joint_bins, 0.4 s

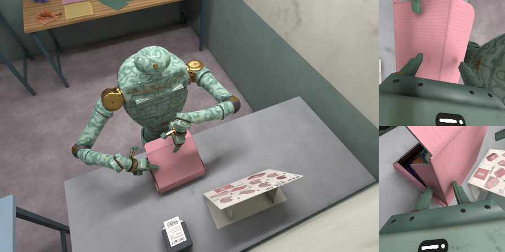R joints 41 53 -25 121 -119 96 -135, 445 -182 934, 11 65 -75, 43 65 63, 51. L joints 101 15 -77 106 134 -105 30, 390 -40 1015, -13 -26 -96, -99 10 11, 89. Torso joints 265. Base. Camera 935 -220 2039, -49 25 -84, 44 90 1

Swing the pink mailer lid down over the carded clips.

128 128 128 128 128 128 128 117 125 114 120 114 127 132 135 206 128 128 128 128
